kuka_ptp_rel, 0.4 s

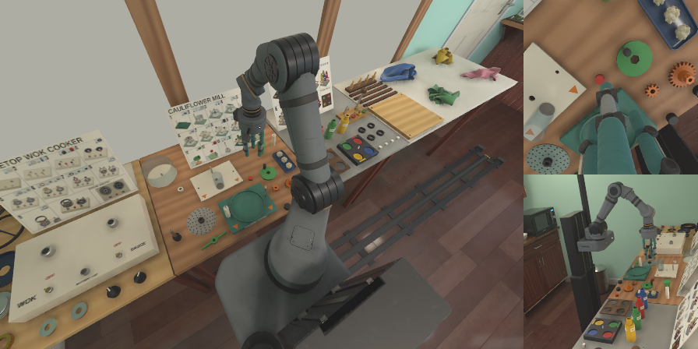R joints 52 -49 28 109 -12 50 -16, 508 -133 189, 0 1 -100, 0 -100 -1, 44. Torso joints 875. Base. Head -31 55. Camera 1 132 838, 49 -29 -82, -52 -86 0

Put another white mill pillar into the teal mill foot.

PTP_REL {A1 -1.66, A2 12.71, A3 11.49, A4 -19.20, A5 -3.18, A6 9.62, A7 -13.69}
